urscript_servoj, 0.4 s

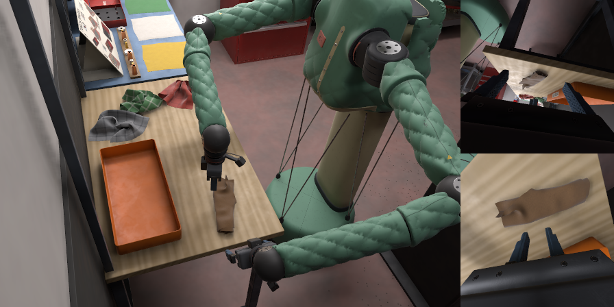R joints 87 -5 -99 80 -92 80 -75, 695 335 951, 1 0 -100, 33 94 0, 34. L joints 81 81 -99 90 133 -71 -96, 668 601 938, 0 -67 -74, 100 0 0, 110. Torso joints 733. Base. Camera 966 1176 2011, -25 -65 -72, -95 31 5
servoj([1.5164, -0.0821, -1.7261, 1.3989, -1.6138, 1.4038, -1.3164]) # right
rq_move(177) # right
servoj([1.4157, 1.4224, -1.7309, 1.5747, 2.3185, -1.2319, -1.6802]) # left
rq_move(0) # left
set_torso([0.733])
set_base([0.000, 0.000, 0.0000])

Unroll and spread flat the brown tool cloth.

servoj([1.5136, -0.0439, -1.7310, 1.4741, -1.6263, 1.4036, -0.9889]) # right
set_base([0.000, 0.000, -0.0003])
